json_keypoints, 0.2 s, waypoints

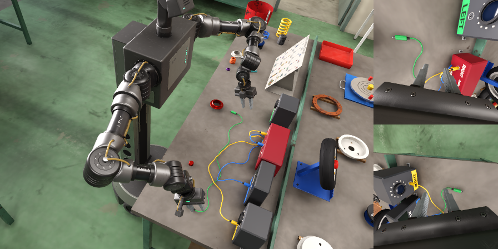R 458 -457 164, 41 13 -90, -86 -27 -43, 37. L 480 250 148, 40 -8 -92, 90 -17 40, 37. Base. Camera 517 -983 1255, -19 63 -75, 91 40 11
{"right": {"points": [408.9, -472.9, 272.7, 483.0, -449.3, 176.9, 433.6, -464.9, 152.1]}, "left": {"points": [432.4, 259.2, 258.3, 505.4, 245.2, 159.9, 454.3, 254.8, 137.0]}, "base": [0.0, 0.0, 0.000]}

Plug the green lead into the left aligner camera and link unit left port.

{"right": {"points": [418.4, -462.1, 267.2, 478.4, -451.6, 159.9, 423.3, -446.1, 145.0]}, "left": {"points": [433.3, 275.5, 257.7, 492.6, 271.8, 149.6, 438.8, 260.1, 135.5]}, "base": [-0.1, 0.0, 0.000]}
